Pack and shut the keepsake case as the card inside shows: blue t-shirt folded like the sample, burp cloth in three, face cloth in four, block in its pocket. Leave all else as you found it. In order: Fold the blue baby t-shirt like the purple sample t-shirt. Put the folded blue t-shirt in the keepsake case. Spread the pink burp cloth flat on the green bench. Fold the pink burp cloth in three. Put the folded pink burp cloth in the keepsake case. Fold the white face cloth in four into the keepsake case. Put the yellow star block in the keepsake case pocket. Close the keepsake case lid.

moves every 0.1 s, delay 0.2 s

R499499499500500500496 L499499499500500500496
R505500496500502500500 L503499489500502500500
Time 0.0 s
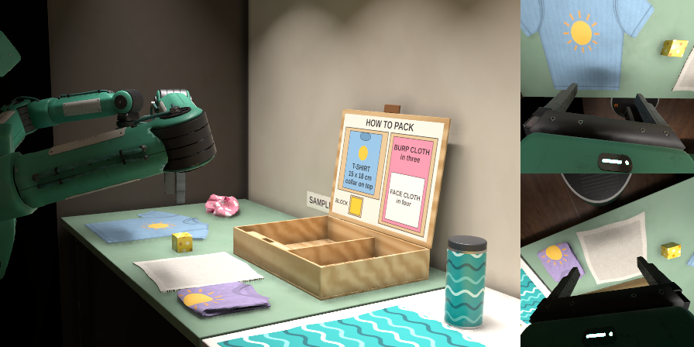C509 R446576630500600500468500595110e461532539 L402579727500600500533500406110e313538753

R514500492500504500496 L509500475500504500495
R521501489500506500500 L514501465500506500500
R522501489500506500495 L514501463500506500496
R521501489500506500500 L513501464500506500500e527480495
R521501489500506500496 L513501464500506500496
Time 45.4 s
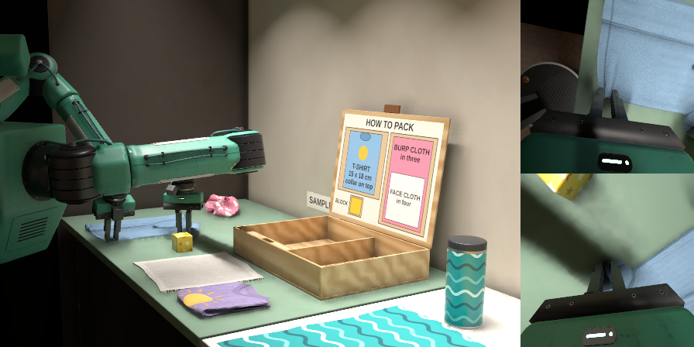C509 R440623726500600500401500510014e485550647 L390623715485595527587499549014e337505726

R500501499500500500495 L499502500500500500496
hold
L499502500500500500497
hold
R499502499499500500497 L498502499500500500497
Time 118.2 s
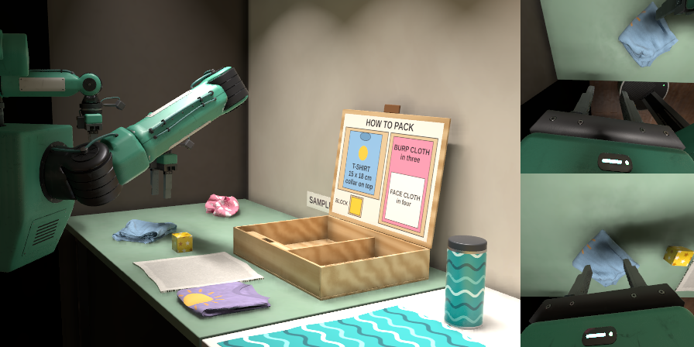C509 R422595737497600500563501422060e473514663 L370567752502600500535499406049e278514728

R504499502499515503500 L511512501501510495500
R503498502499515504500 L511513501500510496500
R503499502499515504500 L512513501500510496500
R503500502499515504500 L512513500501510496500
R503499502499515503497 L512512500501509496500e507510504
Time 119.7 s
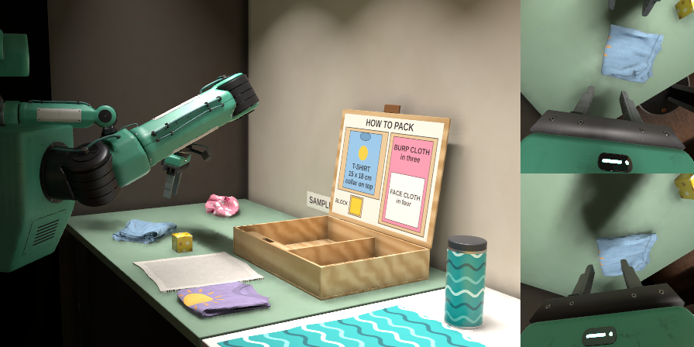C509 R428595741476597506477500403051e480518657 L392591754524597493476499403049e287535736

hold
L498499499
hold
hold
L498499499
L497499500
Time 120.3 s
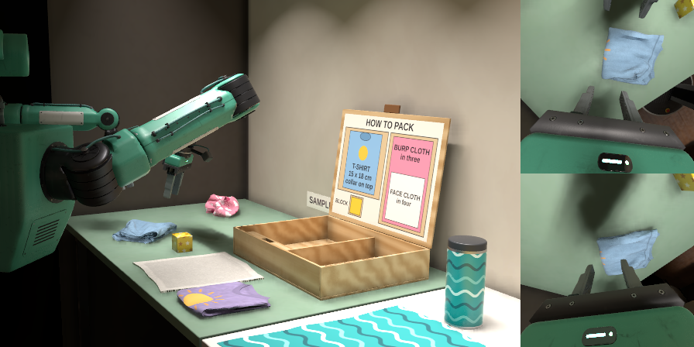C509 R428595742475597507473500404051e480518656 L393592754525597493473500404049e289537736

L497499500
hold
hold
R497509501499499500497 L506512497499500500500
R495519504498499500496 L514524496498499500497e518514502
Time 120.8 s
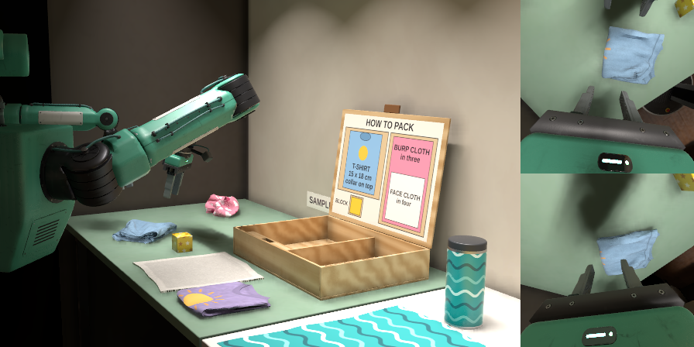C509 R428595742475597507473500404051e480518656 L393592754525597493473500404049e288537736

R495523506498499501500 L516529496497499500500e519513501
R496521505498499501500 L515526496498499500500e518515501
R496519502498499500500 L512523496498499501500e517518501
R496517502498499500497 L510521496498499500500e514515500
R497516502498499500500 L506519497498499500500
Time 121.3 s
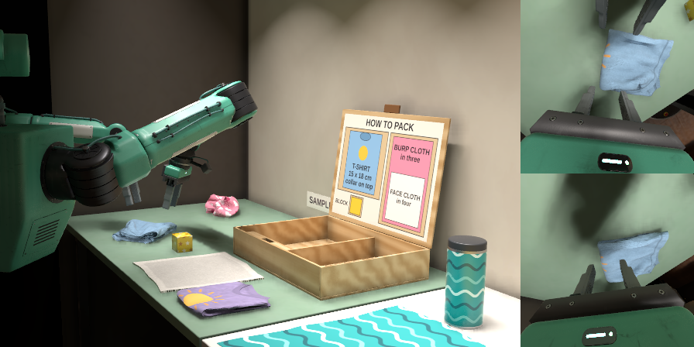C509 R427606744473596503475496403047e479522662 L400605753524597490474496403046e295543737

R497515501498499500500 L504517498498499500497
R498512500 L501514499499499500500
R499512499 L499513499
R499511499 L499512499
R499511499e503514504 L499512499
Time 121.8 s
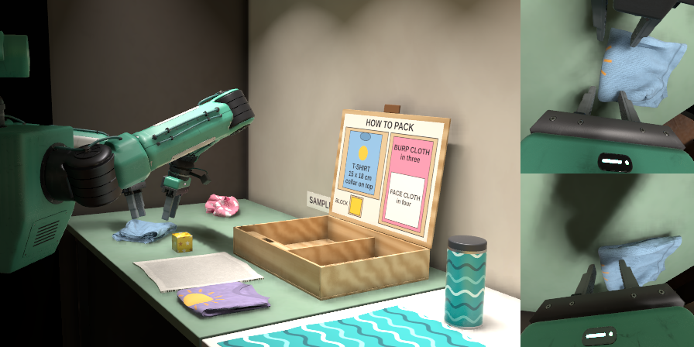C509 R426614745473596499476493403044e477527666 L403615752524596487476493403043e300549737

R499509499e505518503 L499510500
R499509499 L499508500
R499508499 L499507499
R499505499 L499505499
R499503499
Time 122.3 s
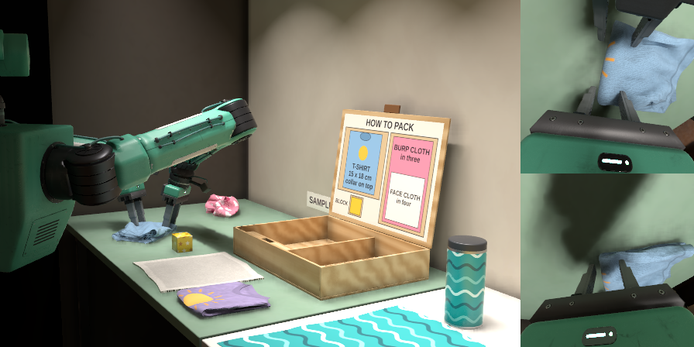C509 R426620745473596499476493403044e478533667 L403621752523596487476493403043e300552737

hold
hold
L499502499
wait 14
R499500500500500500495 L499502499501500500495
hold
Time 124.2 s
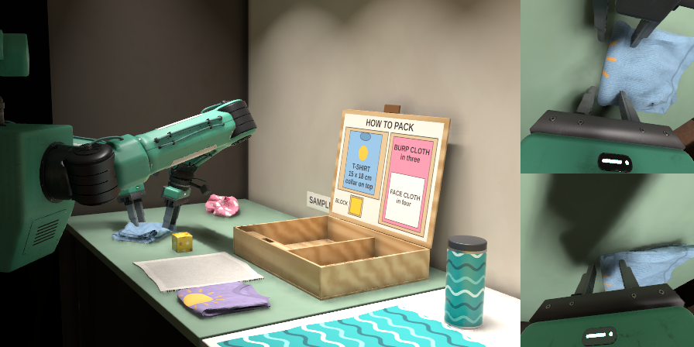C509 R426622745473596499476493403044e478534668 L403622752524596487476492403043e300553737

hold
hold
R500500499501500500494 L499502500500500500494
hold
R499501499500500500500
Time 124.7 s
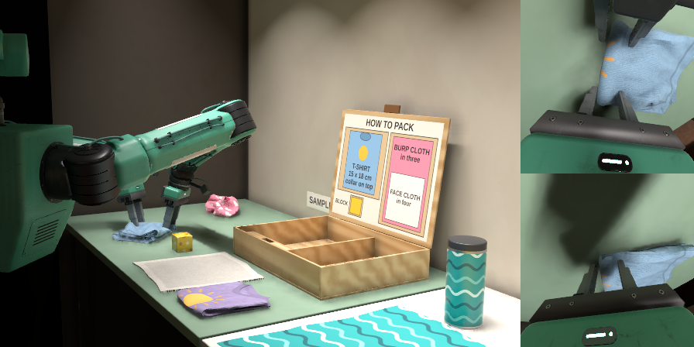C509 R426621745473596499476493403033e478534668 L403622752524596487476492403033e300553737

hold
hold
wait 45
R500500500500500500494 L499502500501500500494
hold
R499501499
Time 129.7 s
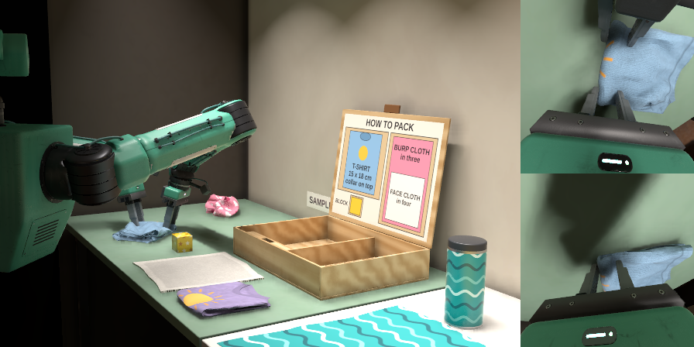C509 R426621745473596500476493403033e478534668 L403622752523596486477492403033e301553737

hold
R499501499500500500494 L500502500501500500493
hold
hold
hold
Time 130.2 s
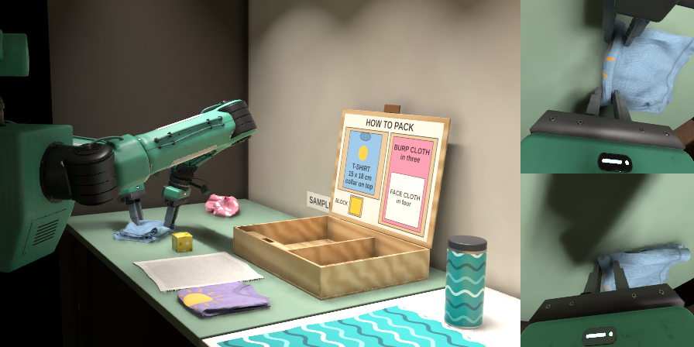C509 R426621745473596499476493403022e479534668 L403622752523596487477493403023e301553737

R499501500500500500494 L499502499500500500494
hold
hold
R500501499
R500501499500500500493 L499502500501500500493
hold
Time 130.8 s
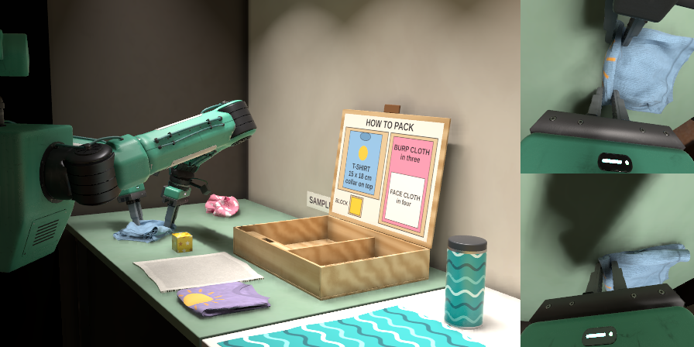C509 R426621745473596499476492403017e478534668 L403622752523596487477492403018e301553737

hold
hold
R499501499501500500495 L499502499500500500494
hold
hold
hold
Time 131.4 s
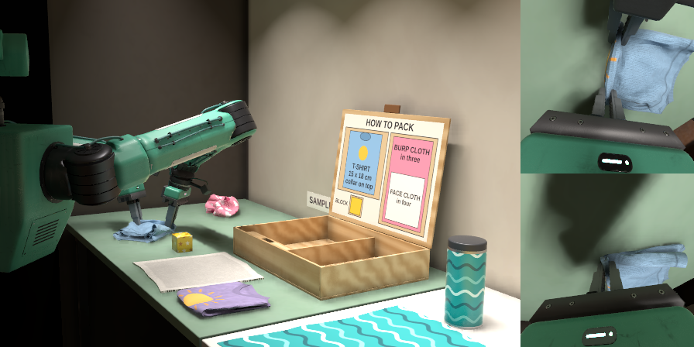C509 R426621745472596500476493403009e479534667 L403622752523596487477493403009e301553737

R499502499499500499495 L500502499500500500495
R499502499499500499495 L500502499500500500495
R500501499500500500500 L499502499
hold
hold
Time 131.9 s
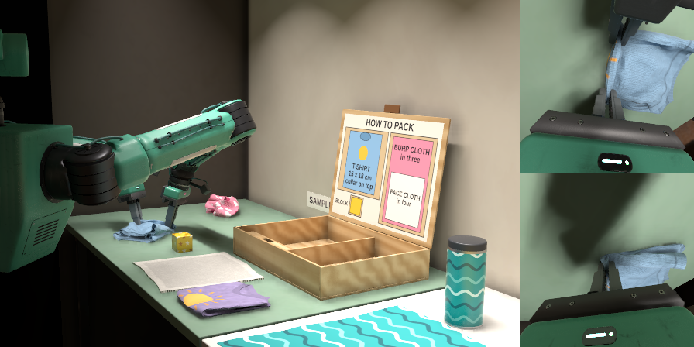C509 R426621745473596499476493403007e478534668 L403622752523596487477492403008e301553737

R499502499
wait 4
R499496498 L499497499
R499490497 L499491498
R499486496 L499487497
R498483496 L499484496
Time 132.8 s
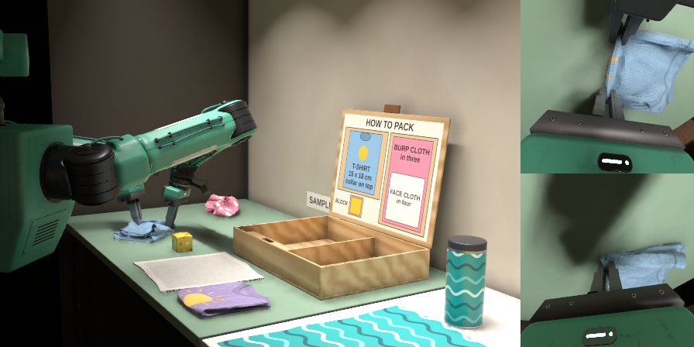C509 R426621745473596500476493403007e479534667 L403621752523596487477492403008e301553737

R497481496 L498482495e499489499
R497480495 L498480495
R498478493501500499500 L498478494501501499500
R498476491502500499500 L497476492502501499500
R497473489502500500500 L496473490502500499500
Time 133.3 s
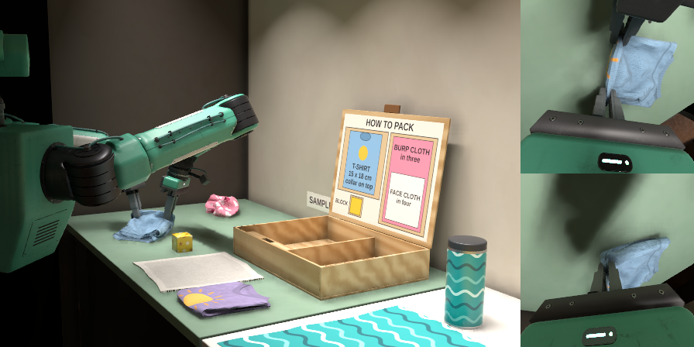C509 R425613744473596500476493403007e480530664 L403614750523596487477493403007e299548737

R496471488502500500500 L496471487502500500500
R496469487502500499500 L496470486502500500500e496480497
R496468487502500499500 L496469487502500499500
R496468489502500500500 L496468489502500499500
R497470492502500500500 L497469492502500499500
